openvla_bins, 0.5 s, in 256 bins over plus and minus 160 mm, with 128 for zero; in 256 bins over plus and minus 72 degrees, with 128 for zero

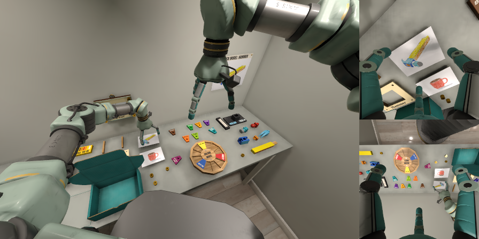R 88 -54 402, 0 74 67, -98 -12 13, 142, tips 0 -82 147, 71 41 147, -71 41 147. L -215 105 808, 0 74 67, 96 -19 20, 128, tips 0 72 146, 62 -36 147, -62 -36 147. Base. Camera 695, 0 -74 -67

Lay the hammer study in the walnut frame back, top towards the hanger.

128 128 128 128 128 128 255 128 128 128 128 128 128 128 128 128 129 128 130 128 128 128 230 128 128 128 128 128 128 128 128 128 128 128 128
